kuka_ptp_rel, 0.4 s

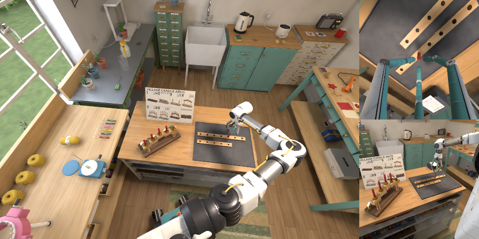R joints 61 86 -79 92 87 -71 20, 426 -646 118, 0 0 -100, 97 -25 0, 25, tips 0 -19 199, 16 10 200, -17 10 200. Torso joints 476. Base. Camera 52 -29 1173, 51 -23 -83, -40 -91 0

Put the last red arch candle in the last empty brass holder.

PTP_REL {A1 -0.04, A2 -1.11, A3 -2.91, A4 -1.35, A5 -0.19, A6 2.94, A7 -0.12}
GRIP(25.5)
